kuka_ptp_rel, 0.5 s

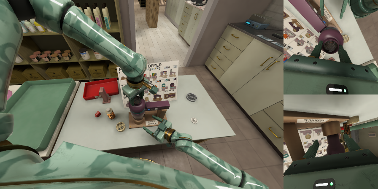R joints 14 34 -63 107 30 -14 1, 346 14 80, 44 82 -36, -88 47 -1, 82. L joints 124 18 -132 116 122 -60 153, 385 98 243, 0 0 -100, -83 56 0, 50. Torso joints 392. Base. Head 12 52. Camera 121 16 642, 60 13 -79, 21 -98 0

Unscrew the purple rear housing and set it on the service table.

R: PTP_REL {A1 -0.12, A2 -0.03, A3 0.08, A4 0.08, A5 -0.08, A6 -0.08, A7 -0.01}
L: PTP_REL {A1 2.52, A2 1.07, A3 1.06, A4 0.69, A5 3.34, A6 -1.97, A7 -0.95}
L: GRIP(40.0)
